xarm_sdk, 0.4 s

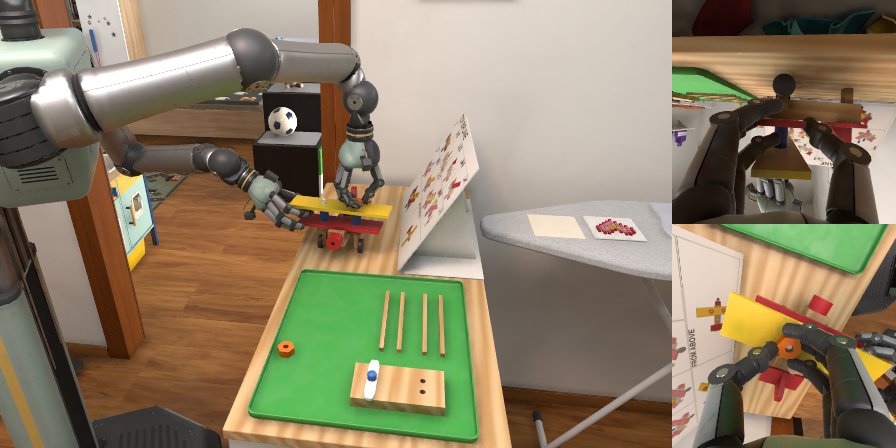R 665 -55 144, -1 -1 -100, -100 10 1, 23, tips 0 -15 143, 23 7 142, 0 26 147, -23 9 143. L 549 23 77, 70 -50 -51, 58 82 0, 48, tips 0 31 145, 23 -10 143, 0 -35 147, -23 -9 143. Base. Camera 290 -1081 659, 26 84 -47, 95 -30 -1
right.set_servo_cartesian([664.8, -55.5, 143.6, 179.6, -0.5, -95.6])
right.set_gripper_position(155)
right.move_thumb(0.0, -15.2, 142.8)
right.move_index(23.0, 7.3, 142.5)
right.move_middle(0.0, 25.6, 146.7)
right.move_ring(-23.0, 9.3, 143.1)
left.set_servo_cartesian([548.9, 23.3, 77.5, -179.7, 59.5, 145.1])
left.set_gripper_position(322)
left.move_thumb(0.0, 30.6, 145.2)
left.move_index(23.0, -9.9, 143.4)
left.move_middle(0.0, -34.9, 147.1)
left.move_ring(-23.0, -9.4, 142.9)
base.move(0.0, 0.0, 0.0)

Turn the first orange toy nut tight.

right.set_servo_cartesian([663.3, -55.9, 142.8, 180.0, -0.7, -145.7])
right.set_gripper_position(56)
right.move_thumb(0.0, 0.0, 135.8)
right.move_index(23.0, 6.7, 142.1)
right.move_middle(0.0, 4.3, 140.5)
right.move_ring(-23.0, 8.2, 142.7)
left.set_servo_cartesian([548.9, 22.7, 77.6, -179.7, 59.5, 145.0])
left.set_gripper_position(222)
left.move_thumb(0.0, 11.9, 140.5)
left.move_index(23.0, -10.6, 143.5)
left.move_middle(0.0, -6.2, 138.7)
left.move_ring(-23.0, -9.2, 142.9)
base.move(0.0, 0.1, 0.0)
